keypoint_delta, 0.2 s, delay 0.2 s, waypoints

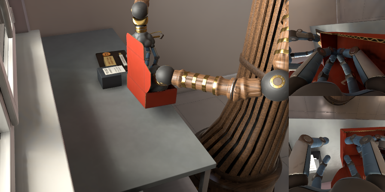R -6 736 1375, 5 98 -18, -40 -14 -91, 78, tips 0 -48 179, 48 0 179, 1 50 180, -48 0 179. L 24 770 1265, -22 59 78, 80 57 -21, 5, tips 0 14 178, 12 1 178, 1 -11 178, -11 2 178. Base. Camera 1675, 0 56 83, 100 0 0

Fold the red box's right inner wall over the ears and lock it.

R495510507496498496497504517t500507500i493500500m499498499r506500500 L503510486488495501497501498t500498499i496500498m502503498r503501498 B500501500
